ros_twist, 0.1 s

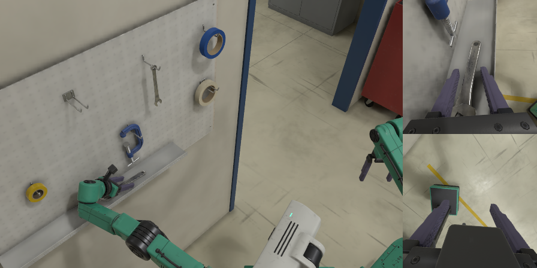R 457 -339 1249, 0 0 -100, 0 -100 0, 80. L 554 542 1074, 67 -36 -65, -54 -84 -9, 41. Camera -367 233 2291, 70 1 -71, 2 -100 0

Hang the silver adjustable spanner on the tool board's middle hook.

right_twist: {linear: {x: 0.000, y: 0.000, z: 0.000}, angular: {x: 0.00, y: 0.00, z: 0.00}}
right_gripper: {position: 0.080}
left_twist: {linear: {x: 0.000, y: 0.000, z: 0.000}, angular: {x: 0.00, y: 0.00, z: 0.00}}
left_gripper: {position: 0.041}
